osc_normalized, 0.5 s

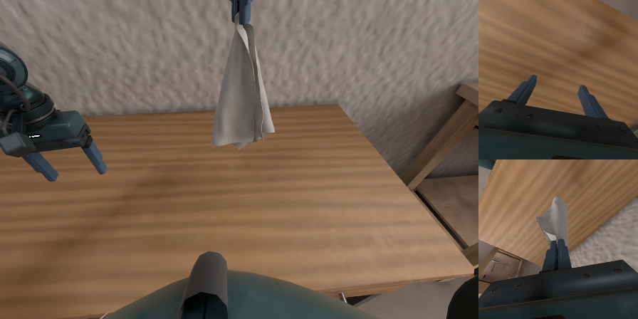R 502 -60 1228, 20 -1 -98, 58 81 11, 3. L 431 283 983, 0 0 -100, -9 100 0, 81. Base. Head -7 45. Camera 110 -10 1296, 70 -8 -70, -12 -99 0

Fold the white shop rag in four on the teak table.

[0.000, 0.000, 0.000, 0.000, 0.000, 0.000, 0.91, 0.000, 0.000, 0.000, 0.000, 0.000, 0.000, -0.48, 0.000, 0.000, 0.000, 0.000, 0.000]
